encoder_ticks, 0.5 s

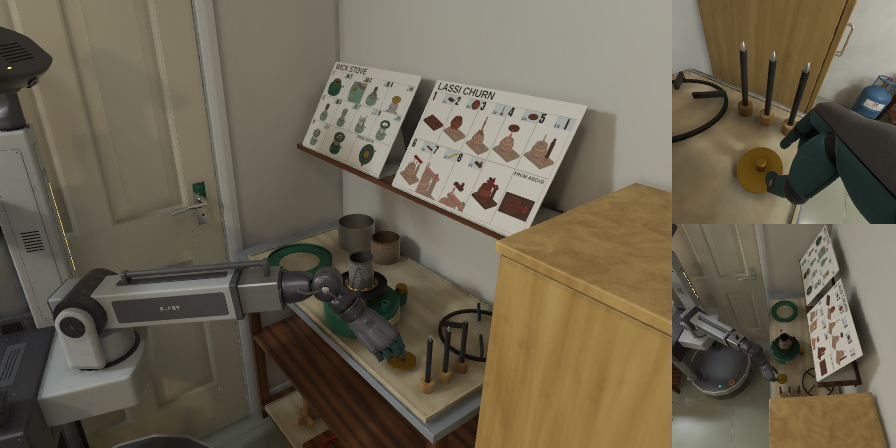R joints 20 95 71 -16 -52 64, 701 -260 71, 43 15 -89, 35 -94 1, 18, tips 15 22 122, 15 72 123, 6 36 87, -8 32 78, -18 32 70. Torso joints 496. Base. Camera 290 -1097 845, 28 86 -43, 95 -33 -3
2280,3126,71,1862,1451,2771,18,15,22,122,15,72,123,6,36,87,-8,32,78,-18,32,70,496,0,0,2048

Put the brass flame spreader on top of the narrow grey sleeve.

2274,3115,75,1853,1460,2785,18,15,22,122,15,73,123,6,36,86,-8,32,77,-18,33,70,496,0,0,2048
